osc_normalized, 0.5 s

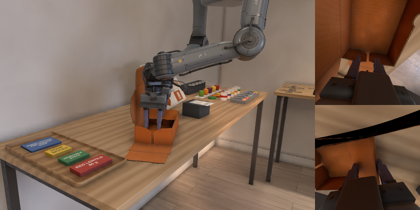R 291 -36 73, 14 6 -99, -41 -90 -12, 55. L 383 154 81, 2 1 -100, -91 42 -1, 40. Base. Camera 612 1085 402, -25 -94 -24, -97 25 2

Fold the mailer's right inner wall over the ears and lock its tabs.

[0.042, -0.019, -0.184, -0.337, -0.351, -0.040, 0.08, 0.000, 0.000, 0.000, 0.000, 0.000, 0.000, 0.12, 0.000, 0.000, 0.000]
